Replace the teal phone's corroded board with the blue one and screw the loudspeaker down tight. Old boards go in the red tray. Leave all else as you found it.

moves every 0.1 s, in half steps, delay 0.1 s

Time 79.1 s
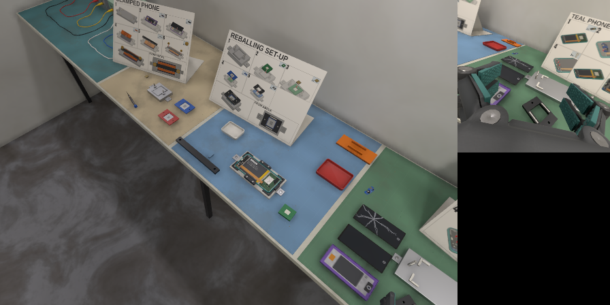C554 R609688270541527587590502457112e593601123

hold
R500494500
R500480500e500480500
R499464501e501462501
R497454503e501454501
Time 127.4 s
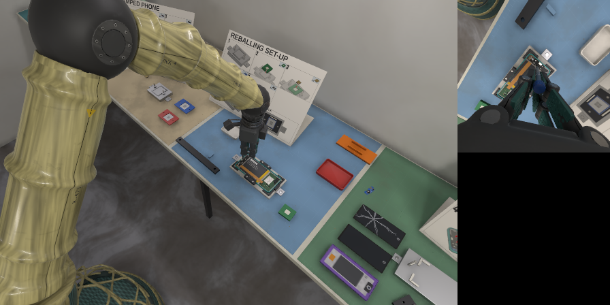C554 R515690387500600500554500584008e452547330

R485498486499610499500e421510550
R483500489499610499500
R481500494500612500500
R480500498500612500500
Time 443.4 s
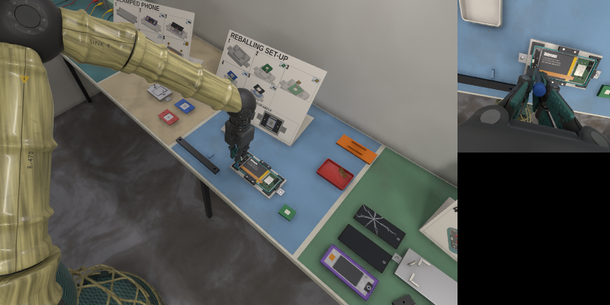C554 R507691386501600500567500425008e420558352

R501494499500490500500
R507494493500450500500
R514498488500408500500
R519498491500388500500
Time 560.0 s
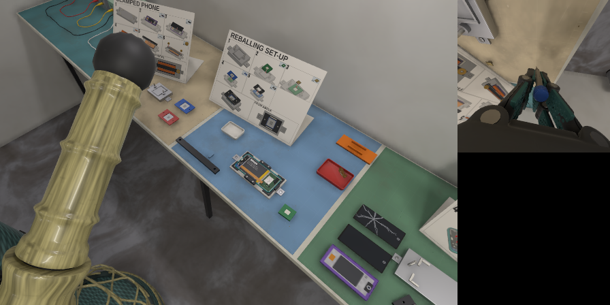C554 R384699483463574556416500445008e448585363

R508526486
R507528490
R504526493
R501514496
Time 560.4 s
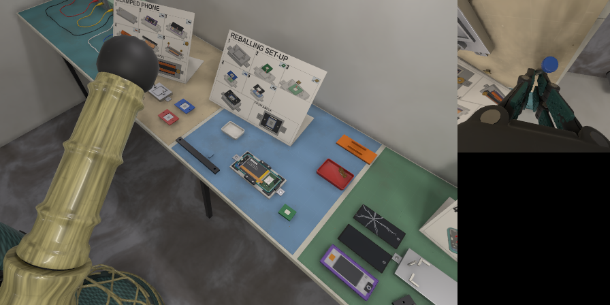C554 R386705480463574556416500445009e450587364

hold
R500498500
hold
R500500500
R500504500
R500506500
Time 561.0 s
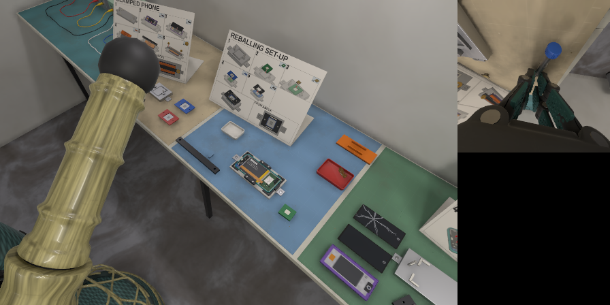C554 R386706480463574556416500445008e450588364

R500508500
R500510500
R500510500
R500498500
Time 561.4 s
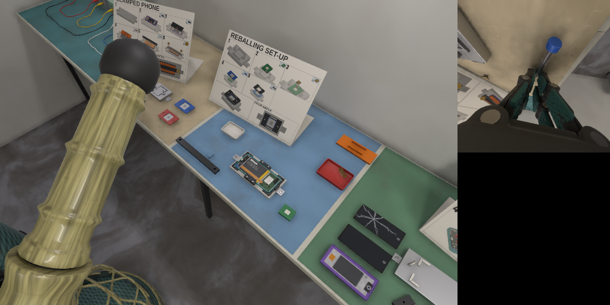C554 R386708480463574556416500445008e450589365

hold
hold
hold
hold
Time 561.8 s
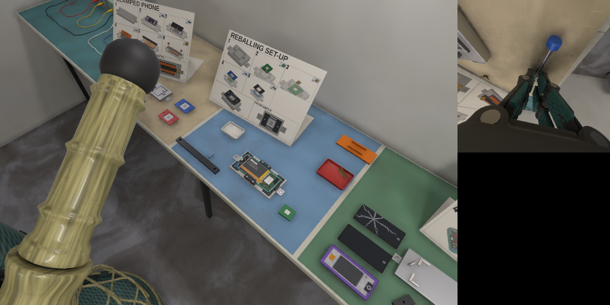C554 R386707480463574556416500445008e450588365

hold
R500500500500500500511
hold
hold
hold
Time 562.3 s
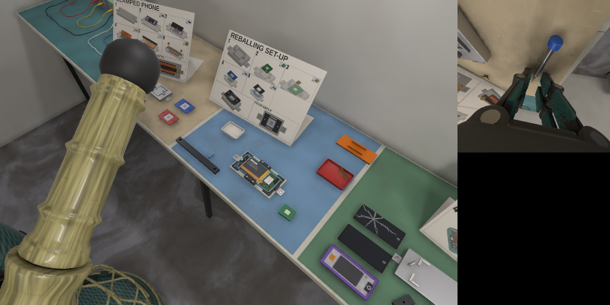C554 R386707480463574556416500445020e450588365

hold
hold
R503474494
R507448487500500500513
R510426477
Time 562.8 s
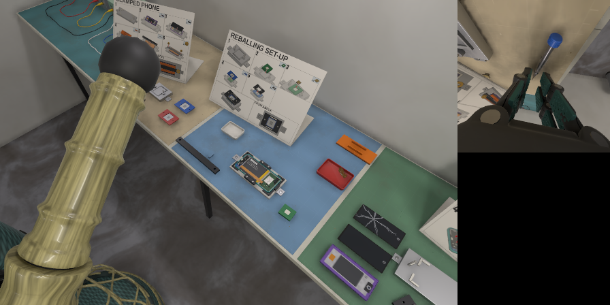C554 R387702479463574556416500445021e451584362

R511424467500500500540
R515416460500500500531
R516412450499498499540
R518408445499498499531
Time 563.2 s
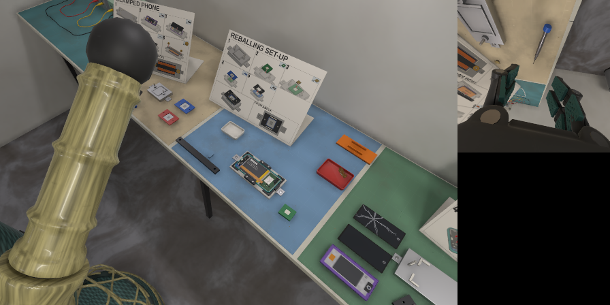C554 R390687472464574557416501446068e453573355

R518412445499500501536
R514428456
R511448467
R505474483
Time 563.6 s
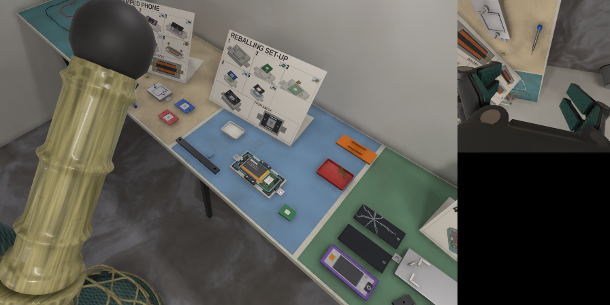C554 R394668460463574556416500445112e458557339

R500492494
R499500501
hold
hold
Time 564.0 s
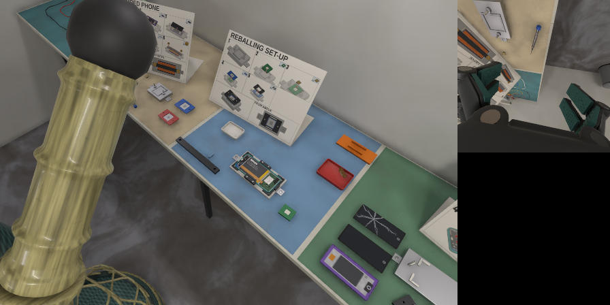C554 R394667460463574556416500445112e459557338

hold
hold
hold
hold
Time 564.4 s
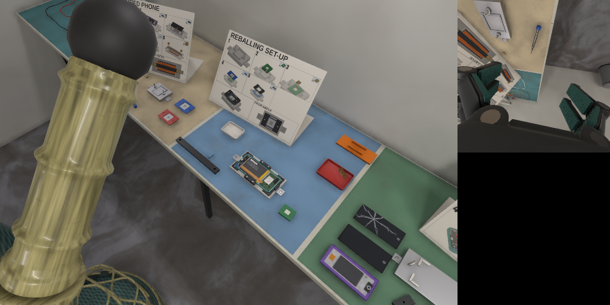C554 R394667460463574556416500445112e459557338

hold
hold
hold
hold
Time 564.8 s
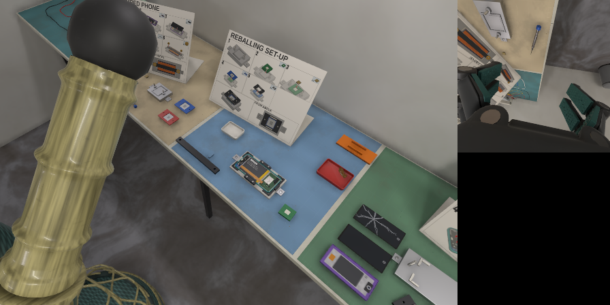C554 R394667460463574556416500445112e459557338

done
